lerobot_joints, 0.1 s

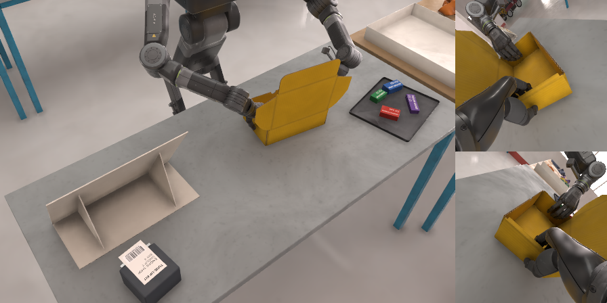R joints 51 32 -64 70 96 -65 -71, 485 -128 36, 0 3 -100, -3 100 3, 9, tips 17 36 123, 20 61 125, 5 59 124, -12 56 121, -27 58 109. L joints 53 26 -59 59 94 -71 -77, 514 127 39, 0 -3 -100, 7 100 -3, 4, tips 17 -39 122, 29 -57 124, 5 -60 123, -12 -61 121, -27 -61 109. Torso joints 394. Base. Camera 1361 -866 1117, -56 39 -73, 56 83 1
{"right_j1.pos": 51.3, "right_j2.pos": 32.2, "right_j3.pos": -63.9, "right_j4.pos": 69.7, "right_j5.pos": 95.5, "right_j6.pos": -64.7, "right_j7.pos": -70.6, "right_grip.pos": 9, "right_thumb_x.pos": 16.6, "right_thumb_y.pos": 36.2, "right_thumb_z.pos": 122.5, "right_index_x.pos": 20.4, "right_index_y.pos": 61.0, "right_index_z.pos": 125.1, "right_middle_x.pos": 5.0, "right_middle_y.pos": 58.9, "right_middle_z.pos": 124.3, "right_ring_x.pos": -12.0, "right_ring_y.pos": 56.3, "right_ring_z.pos": 120.7, "right_little_x.pos": -26.8, "right_little_y.pos": 57.7, "right_little_z.pos": 108.8, "left_j1.pos": 52.9, "left_j2.pos": 25.9, "left_j3.pos": -58.9, "left_j4.pos": 58.6, "left_j5.pos": 93.6, "left_j6.pos": -70.8, "left_j7.pos": -77.3, "left_grip.pos": 5, "left_thumb_x.pos": 17.2, "left_thumb_y.pos": -38.8, "left_thumb_z.pos": 121.7, "left_index_x.pos": 28.9, "left_index_y.pos": -56.8, "left_index_z.pos": 123.8, "left_middle_x.pos": 5.0, "left_middle_y.pos": -59.6, "left_middle_z.pos": 123.0, "left_ring_x.pos": -12.4, "left_ring_y.pos": -60.5, "left_ring_z.pos": 120.6, "left_little_x.pos": -26.8, "left_little_y.pos": -61.3, "left_little_z.pos": 109.1, "t1.pos": 393.8, "forward.pos": 0.0, "left.pos": 0.0, "turn_left.pos": 0.0}

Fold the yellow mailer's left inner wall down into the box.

{"right_j1.pos": 51.4, "right_j2.pos": 32.2, "right_j3.pos": -63.8, "right_j4.pos": 69.9, "right_j5.pos": 95.5, "right_j6.pos": -64.7, "right_j7.pos": -70.4, "right_grip.pos": 24, "right_thumb_x.pos": 16.1, "right_thumb_y.pos": 26.1, "right_thumb_z.pos": 123.0, "right_index_x.pos": 20.3, "right_index_y.pos": 69.6, "right_index_z.pos": 125.1, "right_middle_x.pos": 5.0, "right_middle_y.pos": 67.5, "right_middle_z.pos": 124.8, "right_ring_x.pos": -12.0, "right_ring_y.pos": 65.3, "right_ring_z.pos": 120.8, "right_little_x.pos": -27.8, "right_little_y.pos": 68.6, "right_little_z.pos": 109.3, "left_j1.pos": 52.8, "left_j2.pos": 26.0, "left_j3.pos": -58.8, "left_j4.pos": 58.7, "left_j5.pos": 93.6, "left_j6.pos": -70.7, "left_j7.pos": -77.3, "left_grip.pos": 0, "left_thumb_x.pos": 18.1, "left_thumb_y.pos": -67.9, "left_thumb_z.pos": 106.7, "left_index_x.pos": 20.3, "left_index_y.pos": -39.3, "left_index_z.pos": 115.2, "left_middle_x.pos": 4.7, "left_middle_y.pos": -54.5, "left_middle_z.pos": 120.3, "left_ring_x.pos": -11.8, "left_ring_y.pos": -56.2, "left_ring_z.pos": 119.0, "left_little_x.pos": -26.5, "left_little_y.pos": -60.3, "left_little_z.pos": 108.7, "t1.pos": 393.8, "forward.pos": 0.0, "left.pos": 0.1, "turn_left.pos": 0.0}
